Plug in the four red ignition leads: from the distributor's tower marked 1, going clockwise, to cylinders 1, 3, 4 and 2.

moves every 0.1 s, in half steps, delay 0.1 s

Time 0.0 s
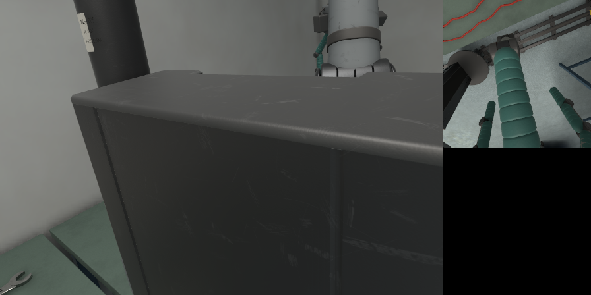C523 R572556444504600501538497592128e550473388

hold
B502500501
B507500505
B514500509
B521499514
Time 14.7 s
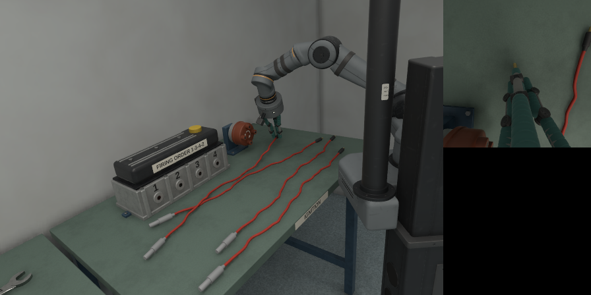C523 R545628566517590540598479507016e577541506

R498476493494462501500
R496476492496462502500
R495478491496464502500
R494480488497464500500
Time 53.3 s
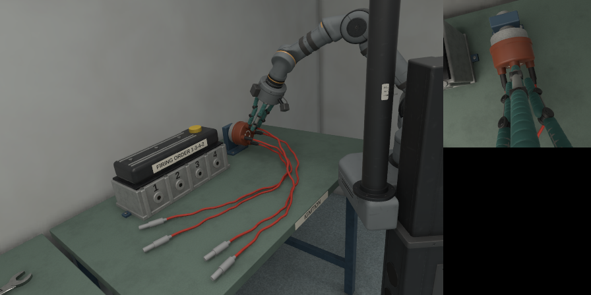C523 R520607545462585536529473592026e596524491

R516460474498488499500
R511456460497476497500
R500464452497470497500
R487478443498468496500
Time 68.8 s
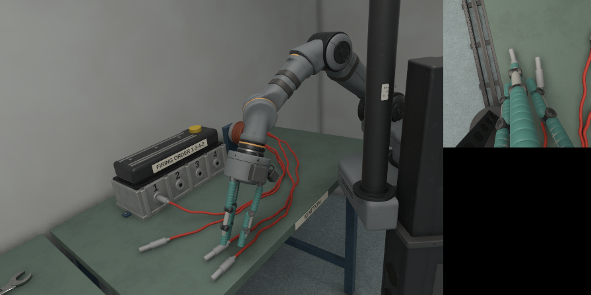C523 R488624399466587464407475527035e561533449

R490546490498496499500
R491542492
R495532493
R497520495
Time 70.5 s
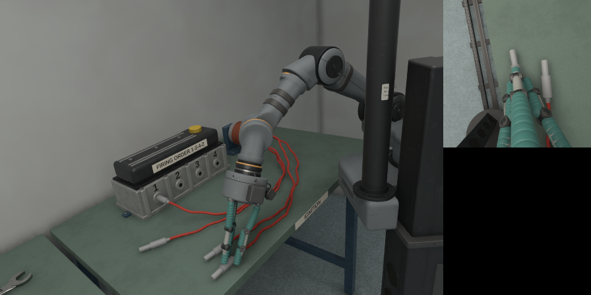C523 R486635396467587463407475526021e555540446

R498484512503508497500
R497464523504516495500
R493448531505526497500e521468506
R497446536507532495500
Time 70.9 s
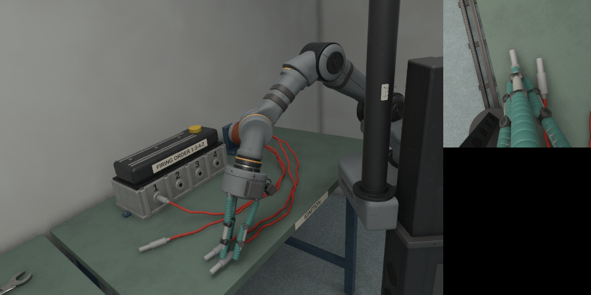C523 R485631399466588466408477531021e556537447

R496448543505536494500
R493458551505538491500
R492470558503538493500
R491480565504536495500
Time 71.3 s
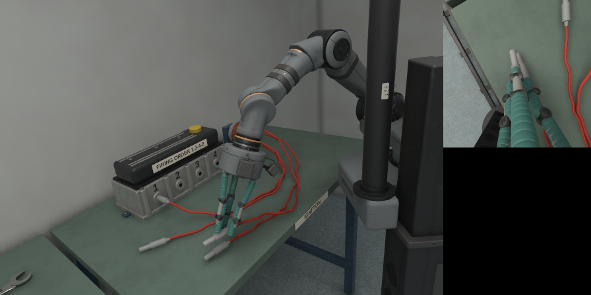C523 R484620408463591479418479553021e560531449

R495488567504536495500
R495494570502538494500
R492498571503538497500
R493498569501536498500
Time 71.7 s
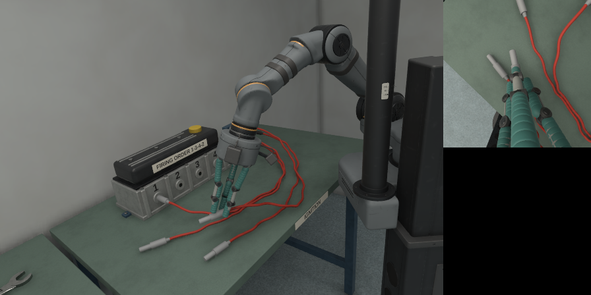C523 R483617423463592491435481574021e562529452

R496496569500536500500
R495498570500538500500
R495500570502538501500
R492500571502536504500
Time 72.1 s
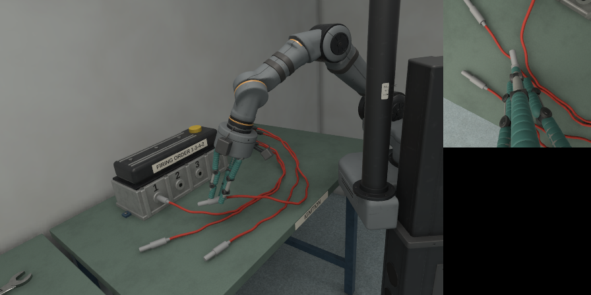C523 R482617438462592502459481589021e562529456

R493500569502536504500
R493500569502538504500
R492502568503538505500
R490504567505536507500
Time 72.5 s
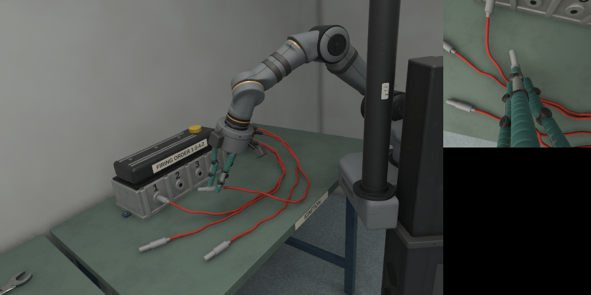C523 R480617454462591514486480597021e562530459

R490504567505536507500
R491504565504536508500
R491504559505532507500
R493504551505526507500
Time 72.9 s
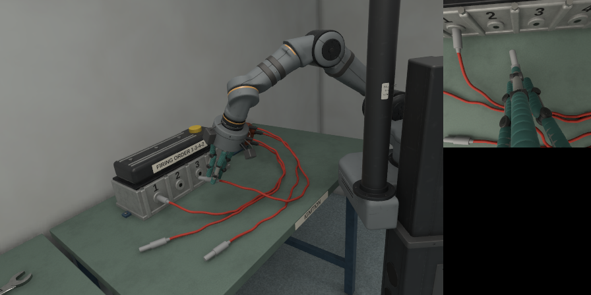C523 R478618469463589527514477596021e560532461

R495502529503516503500
R500500510502506501500
hold
hold
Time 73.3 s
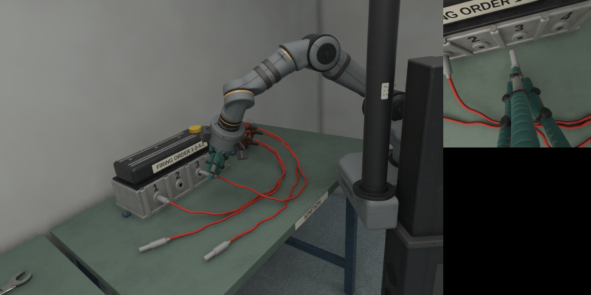C523 R477618476464587534528475593021e558534462

R503516515500498500500
R505530532500496500500
R501532537500496500500
R496524533500496500500
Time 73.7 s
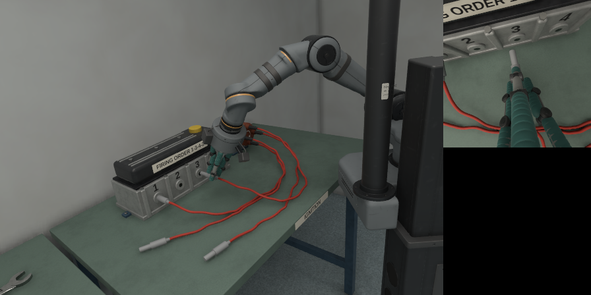C523 R478622479464587534526475593021e559535464

R491514524
R486504517
R486498514
R487500513
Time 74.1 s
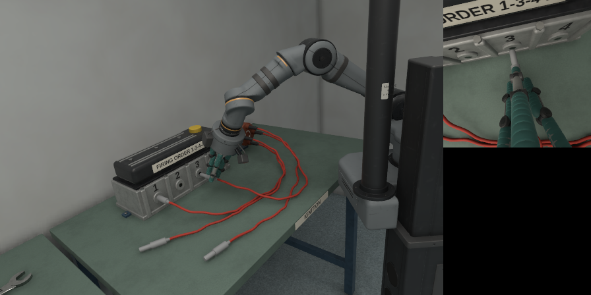C523 R476625485463587533525475594021e557537467

R486500512502500501500
R483502512
R486502512505498497500
R482500516512498494500
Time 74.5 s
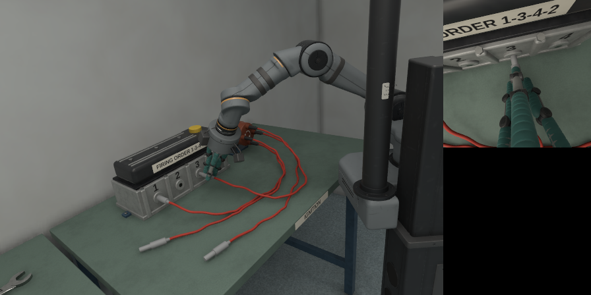C523 R474625487463587534525475593021e555538468

R478500518516500493500
R478500521516498493500
R474500526515498494500
R469500529515498494500
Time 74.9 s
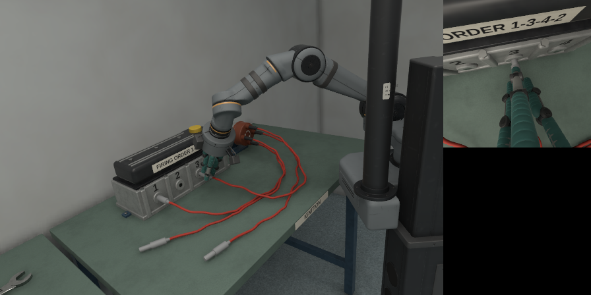C523 R472625488470586541523464591021e549541465

R465500534518496494500
R468500533517496495500
R474498526515496497500
R476498524513496497500
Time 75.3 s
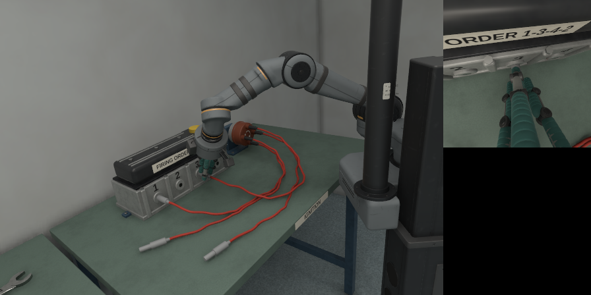C523 R470625490477584549519455587021e542544462

R482498519508498499500
R490498510504498501500
R496500502502498501500
R502500494500500500500
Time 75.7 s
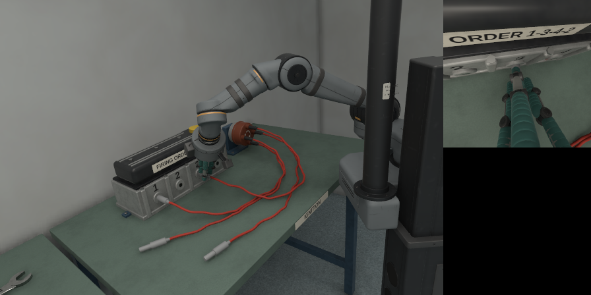C523 R470625490480583552517451585021e539544460

R503500493
hold
hold
R503500493498500499511
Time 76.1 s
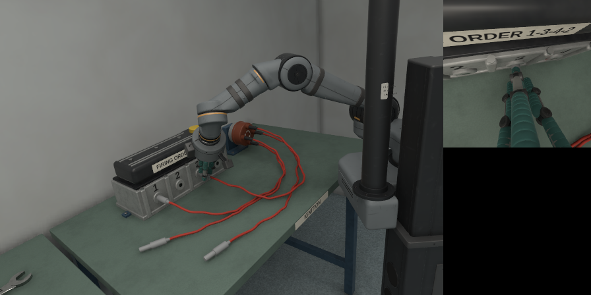C523 R470625490480583552518451585021e540544460

hold
hold
R501500498
R504490495498498499503e507496501
